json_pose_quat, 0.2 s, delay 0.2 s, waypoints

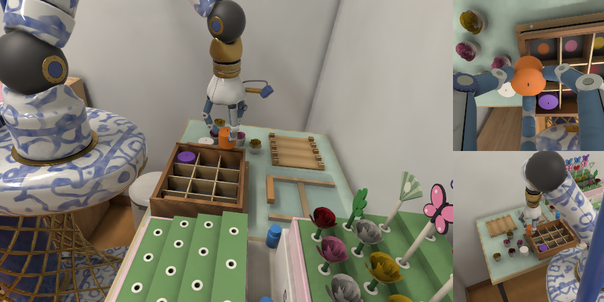R 414 134 920, 8 9 -99, -60 -79 -12, 39, tips 0 -28 146, 24 14 146, -23 14 146. Base. Camera 441 -452 1247, -3 83 -55, 99 9 8
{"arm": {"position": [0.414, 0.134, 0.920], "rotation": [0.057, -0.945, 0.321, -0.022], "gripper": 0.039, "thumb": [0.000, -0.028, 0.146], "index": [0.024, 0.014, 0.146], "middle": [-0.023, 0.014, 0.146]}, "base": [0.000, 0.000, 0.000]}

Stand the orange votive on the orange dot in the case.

{"arm": {"position": [0.427, 0.112, 0.915], "rotation": [0.063, -0.926, 0.372, -0.026], "gripper": 0.025, "thumb": [0.000, -0.016, 0.141], "index": [0.008, 0.005, 0.139], "middle": [-0.008, 0.004, 0.139]}}
